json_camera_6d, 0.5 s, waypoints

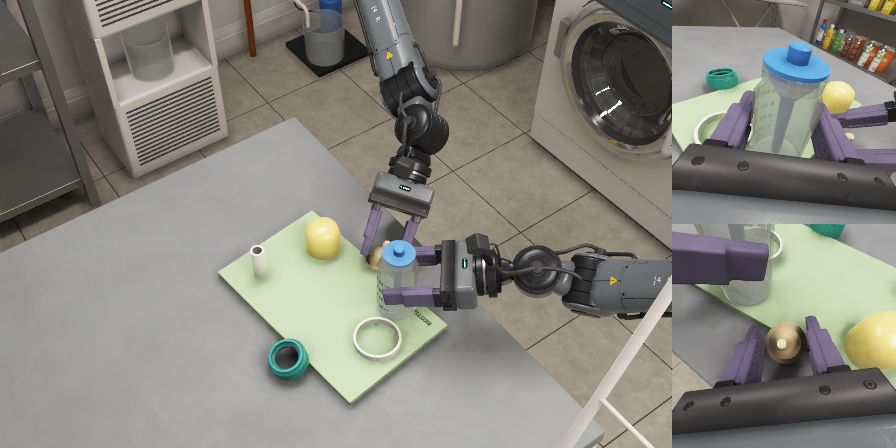R 75 47 1368, -30 95 -5, -95 -30 -3, 47. L 85 79 1273, -97 5 22, 11 -75 66, 62. Camera 1891, -3 -66 -75
{"right": {"position": [0.075, 0.047, 1.368], "rotation": [0.039, -0.036, -0.999, -0.952, -0.304, -0.027], "gripper": 0.047}, "left": {"position": [0.085, 0.079, 1.273], "rotation": [-0.196, -0.665, -0.721, 0.112, -0.746, 0.657], "gripper": 0.062}}

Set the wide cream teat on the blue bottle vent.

{"right": {"position": [0.075, 0.047, 1.368], "rotation": [0.040, -0.036, -0.999, -0.953, -0.302, -0.027], "gripper": 0.041}, "left": {"position": [0.085, 0.079, 1.273], "rotation": [-0.197, -0.664, -0.721, 0.113, -0.746, 0.656], "gripper": 0.052}}
